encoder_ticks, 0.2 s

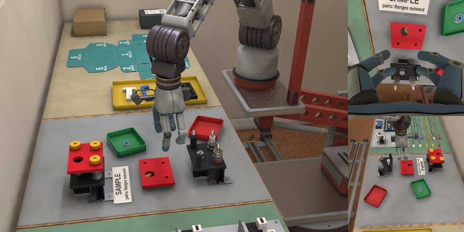R joints -51 39 80 0 61 135, 711 501 924, 0 -1 -100, 10 -99 1, 54, tips 18 -40 142, 18 30 132, -18 29 131, -18 -30 132. Torso joints 342. Camera 839 1392 1502, -14 -86 -50, -99 16 0
1467,2496,2957,2043,2746,3588,54,18,-40,142,18,30,132,-18,29,131,-18,-30,132,342

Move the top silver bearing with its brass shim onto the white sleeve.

1451,2475,2978,2047,2747,3584,38,18,-31,131,18,23,131,-18,22,131,-18,-22,130,342
